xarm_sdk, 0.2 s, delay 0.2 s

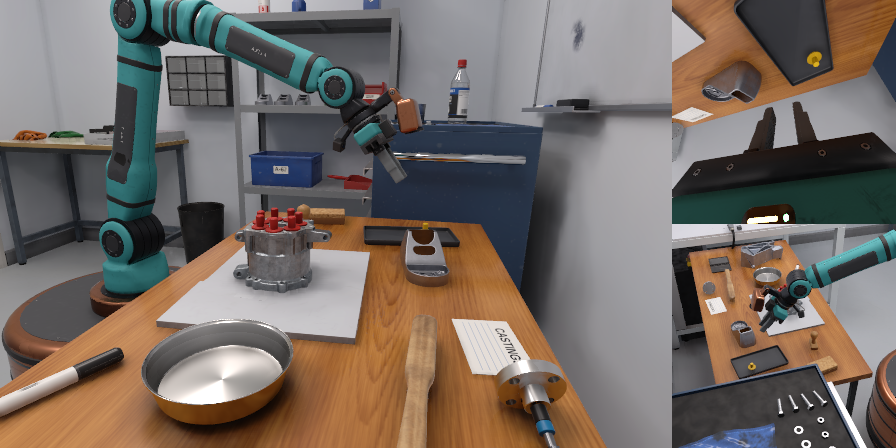R 829 -153 154, 59 -11 -80, 17 98 -1, 25. Camera 835 -1044 287, -15 95 -27, 99 16 1
arm.set_servo_cartesian([828.8, -153.5, 153.6, -179.4, 36.7, 170.4])
arm.set_gripper_position(195)

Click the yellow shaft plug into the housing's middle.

arm.set_servo_cartesian([883.7, -90.9, 78.0, -180.0, 36.6, 173.5])
